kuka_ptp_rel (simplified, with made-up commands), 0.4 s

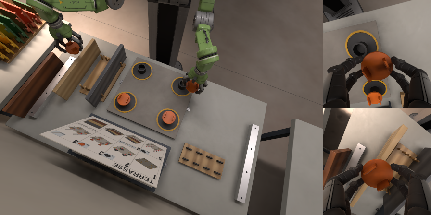R joints 43 -19 78 54 118 149 -33, 374 -475 995, -1 -1 -100, -32 95 0, 60, tips 19 -38 146, 18 38 146, -18 39 146, -18 -39 146. L joints 1 -13 50 78 62 -151 -57, 467 206 939, 1 1 -100, 48 88 1, 61, tips 19 38 146, 18 -39 146, -18 -39 146, -18 39 147. Torso joints 789. Base. Camera 891 44 1691, -34 1 -94, -14 99 6

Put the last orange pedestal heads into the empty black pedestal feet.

R: PTP_REL {A1 -12.51, A2 5.64, A3 -2.88, A4 -2.23, A5 -1.07, A6 1.36, A7 5.50}
R: GRIP(45.6)
L: PTP_REL {A1 -5.95, A2 -8.56, A3 1.92, A4 6.19, A5 -0.63, A6 0.76, A7 -7.06}
L: GRIP(46.3)
SET_torso({t1 1.3})
